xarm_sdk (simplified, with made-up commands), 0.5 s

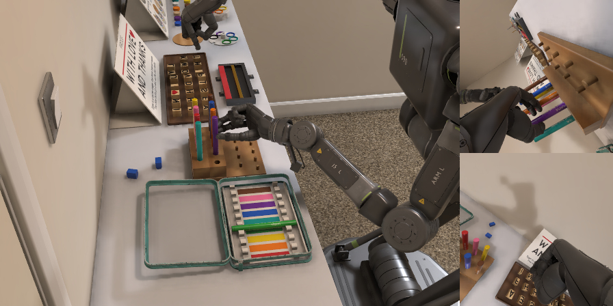R 563 -254 252, 0 0 -100, 100 5 0, 0, tips 21 44 80, 18 47 124, 6 44 75, -10 40 67, -22 39 60. L 518 -41 114, 99 5 -12, -5 100 0, 20, tips 15 -30 124, 24 -64 126, 6 -64 125, -10 -40 66, -22 -39 60. Base. Camera 573 1014 851, -6 -79 -61, -100 8 -1
right.set_servo_cartesian([563.4, -253.5, 252.2, -179.9, -0.2, 92.8])
right.set_gripper_position(0)
right.move_thumb(21.2, 43.9, 80.3)
right.move_index(17.7, 47.3, 124.4)
right.move_middle(6.0, 43.5, 74.6)
right.move_ring(-10.2, 40.1, 66.5)
right.move_little(-22.1, 38.8, 59.6)
left.set_servo_cartesian([518.4, -40.7, 114.5, -178.8, 83.0, -175.7])
left.set_gripper_position(174)
left.move_thumb(14.8, -29.6, 124.4)
left.move_index(23.7, -64.4, 125.6)
left.move_middle(5.9, -64.0, 125.3)
left.move_ring(-10.2, -40.2, 65.7)
left.move_little(-21.7, -38.8, 59.7)
base.move(0.0, 0.0, 0.0)

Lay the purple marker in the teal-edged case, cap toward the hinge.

right.set_servo_cartesian([563.5, -253.4, 252.1, -179.9, -0.2, 92.9])
right.move_thumb(21.4, 44.6, 80.3)
right.move_index(17.3, 47.9, 124.1)
right.move_middle(6.0, 43.5, 74.5)
right.move_ring(-10.4, 39.9, 67.0)
right.move_little(-21.6, 38.7, 60.3)
left.set_servo_cartesian([528.6, -39.7, 113.5, -179.6, 82.9, -176.5])
left.set_gripper_position(0)
left.move_thumb(14.8, -34.8, 123.8)
left.move_index(23.8, -57.1, 125.7)
left.move_middle(5.9, -58.7, 124.6)
left.move_little(-21.5, -38.8, 59.7)
base.move(0.2, -0.1, 0.0)
